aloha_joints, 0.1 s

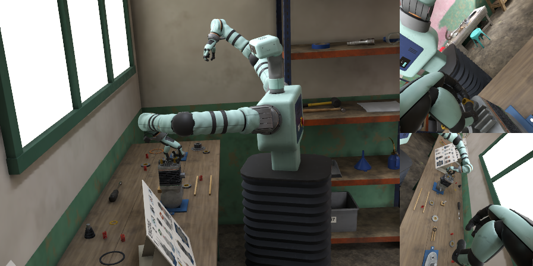R joints 112 84 -71 51 -105 140 65, 440 -439 551, 8 -3 -100, 34 94 0, 12, tips 14 22 91, 14 57 92, 6 36 63. L joints 85 61 -82 88 -96 125 13, 412 233 222, 0 0 -100, 97 23 0, 0, tips 15 -30 89, 16 -48 92, 5 -37 59. Torso joints 329. Base. Camera -303 1953 886, 31 -91 -28, -95 -31 -7
[1.485, 1.069, -1.434, 1.540, -1.677, 2.185, 0.234, 0.00, 0.015, -0.030, 0.089, 0.016, -0.048, 0.092, 0.005, -0.037, 0.059, 1.958, 1.465, -1.243, 0.883, -1.840, 2.444, 1.126, 0.14, 0.014, 0.022, 0.091, 0.014, 0.057, 0.092, 0.006, 0.036, 0.063, 0.329, 0.000, 0.000, 0.000]

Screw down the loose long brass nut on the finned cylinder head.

[1.642, 0.985, -1.632, 1.564, -1.833, 2.308, -0.232, 0.00, 0.016, -0.037, 0.086, 0.018, -0.038, 0.086, 0.005, -0.037, 0.057, 1.958, 1.465, -1.243, 0.882, -1.839, 2.445, 1.125, 0.14, 0.015, 0.021, 0.090, 0.014, 0.057, 0.092, 0.006, 0.036, 0.062, 0.329, 0.000, 0.000, 0.000]
